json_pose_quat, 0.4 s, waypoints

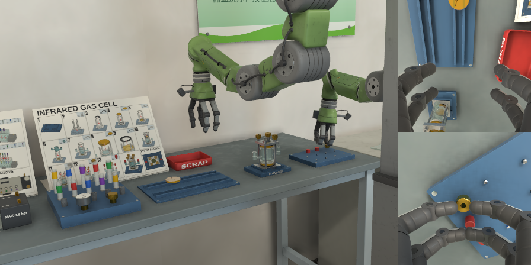R 529 -266 37, 7 12 -99, -88 48 0, 13, tips 19 -15 131, 18 14 131, -18 7 130, -18 -5 130. L 562 231 179, 0 0 -100, 100 -1 0, 74, tips 19 45 146, 18 -45 147, -18 -45 146, -18 45 146. Base. Camera -702 881 467, 87 -44 -21, -46 -89 -5
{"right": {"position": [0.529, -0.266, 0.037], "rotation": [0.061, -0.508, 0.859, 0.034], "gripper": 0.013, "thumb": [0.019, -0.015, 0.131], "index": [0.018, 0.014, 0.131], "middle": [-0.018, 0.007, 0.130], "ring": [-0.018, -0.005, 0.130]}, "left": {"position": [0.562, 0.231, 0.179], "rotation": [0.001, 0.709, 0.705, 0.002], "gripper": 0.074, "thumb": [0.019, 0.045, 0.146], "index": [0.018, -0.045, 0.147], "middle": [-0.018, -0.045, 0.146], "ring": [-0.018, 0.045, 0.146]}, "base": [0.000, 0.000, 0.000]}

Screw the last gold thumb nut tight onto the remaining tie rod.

{"right": {"position": [0.516, -0.216, 0.084], "rotation": [0.049, -0.732, 0.678, 0.049], "gripper": 0.000, "thumb": [0.019, -0.008, 0.128], "index": [0.018, 0.003, 0.126], "middle": [-0.018, -0.001, 0.126], "ring": [-0.018, 0.002, 0.125]}, "left": {"position": [0.562, 0.231, 0.180], "ring": [-0.018, 0.046, 0.146]}}
